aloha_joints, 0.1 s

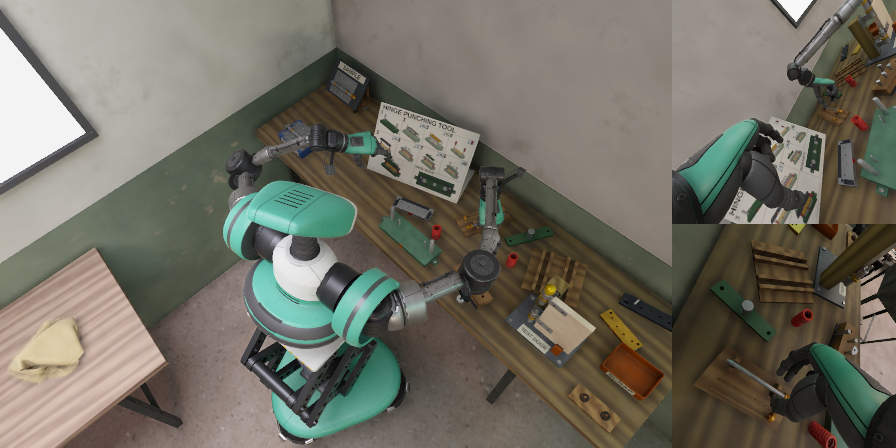R joints 95 33 -84 63 79 -101 149, 631 -239 76, 19 37 -91, -46 -78 -42, 29, tips 15 25 125, 24 69 126, 6 68 125, -10 40 66, -22 39 59. L joints 69 57 -35 131 69 -69 12, 489 102 275, 36 -12 -93, -60 73 -33, 54, tips 15 1 124, 15 -93 125, 6 -44 74, -10 -40 66, -22 -39 59. Torso joints 180. Base. Camera -232 -519 1402, 35 42 -84, 65 -75 -11
[1.197, 0.996, -0.610, 2.290, 1.205, -1.196, 0.209, 0.57, 0.015, 0.001, 0.124, 0.015, -0.093, 0.125, 0.006, -0.044, 0.074, -0.010, -0.040, 0.066, -0.022, -0.039, 0.059, 1.662, 0.583, -1.463, 1.099, 1.372, -1.758, 2.597, 0.30, 0.015, 0.025, 0.125, 0.024, 0.069, 0.126, 0.006, 0.068, 0.125, -0.010, 0.040, 0.066, -0.022, 0.039, 0.059, 0.180, 0.000, 0.000, 0.000]

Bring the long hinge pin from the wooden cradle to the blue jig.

[1.197, 0.996, -0.610, 2.290, 1.206, -1.196, 0.209, 0.56, 0.015, 0.000, 0.124, 0.015, -0.093, 0.125, 0.006, -0.044, 0.074, -0.010, -0.040, 0.066, -0.021, -0.039, 0.059, 1.658, 0.581, -1.462, 1.095, 1.370, -1.755, 2.603, 0.24, 0.016, 0.032, 0.123, 0.024, 0.064, 0.125, 0.006, 0.067, 0.124, -0.010, 0.040, 0.064, -0.021, 0.040, 0.058, 0.180, 0.000, 0.000, 0.000]
